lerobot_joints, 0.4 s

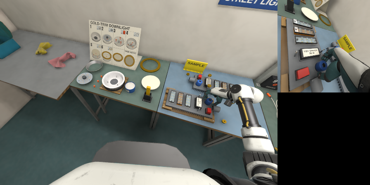R joints 13 41 82 62 -67 -40, 478 -439 65, 0 -1 -100, 86 52 0, 46, tips 15 16 124, 24 78 125, 6 77 125, -10 40 66, -22 39 59. Torso joints 437. Base. Camera 64 -1 709, 57 4 -82, 7 -100 0
{"j1.pos": 13.2, "j2.pos": 40.6, "j3.pos": 82.0, "j4.pos": 61.8, "j5.pos": -67.1, "j6.pos": -39.8, "grip.pos": 48, "thumb_x.pos": 15.4, "thumb_y.pos": 16.3, "thumb_z.pos": 124.1, "index_x.pos": 24.0, "index_y.pos": 77.5, "index_z.pos": 125.3, "middle_x.pos": 5.8, "middle_y.pos": 77.4, "middle_z.pos": 125.4, "ring_x.pos": -9.8, "ring_y.pos": 40.5, "ring_z.pos": 65.8, "little_x.pos": -21.6, "little_y.pos": 39.1, "little_z.pos": 59.2, "t1.pos": 436.9, "forward.pos": 0.0, "left.pos": 0.0, "turn_left.pos": 0.0}

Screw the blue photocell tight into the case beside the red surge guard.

{"j1.pos": 25.3, "j2.pos": 38.4, "j3.pos": 66.9, "j4.pos": 68.5, "j5.pos": -83.0, "j6.pos": -69.5, "grip.pos": 48, "thumb_x.pos": 15.3, "thumb_y.pos": 16.5, "thumb_z.pos": 124.1, "index_x.pos": 24.1, "index_y.pos": 78.1, "index_z.pos": 125.1, "middle_x.pos": 5.8, "middle_y.pos": 77.5, "middle_z.pos": 125.4, "ring_x.pos": -9.8, "ring_y.pos": 40.6, "ring_z.pos": 65.9, "little_x.pos": -20.9, "little_y.pos": 38.9, "little_z.pos": 58.4, "t1.pos": 436.9, "forward.pos": -0.1, "left.pos": 0.1, "turn_left.pos": 0.0}
